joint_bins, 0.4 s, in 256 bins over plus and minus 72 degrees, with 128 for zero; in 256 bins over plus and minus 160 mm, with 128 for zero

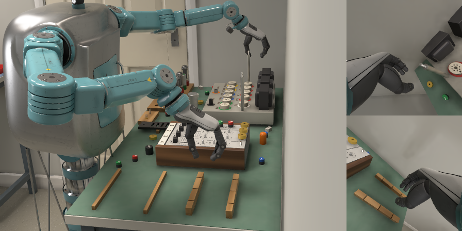R joints 87 65 -91 124 46 -68 69, 485 -261 130, 0 0 -100, 100 -1 0, 30, tips 15 24 124, 24 69 126, 6 69 125. L joints 67 68 -46 59 67 -59 -12, 554 642 168, -2 22 -97, -100 -8 0, 37, tips 15 -21 124, 24 -73 125, 6 -73 126. Torso joints 307. Base. Camera 675 -1302 643, -23 90 -36, 97 23 -6

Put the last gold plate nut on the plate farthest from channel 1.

128 128 128 128 128 128 128 79 128 128 128 128 128 128 128 128 128 117 121 120 115 125 149 134 98 128 128 128 128 128 128 128 128 128 127 128 128 128
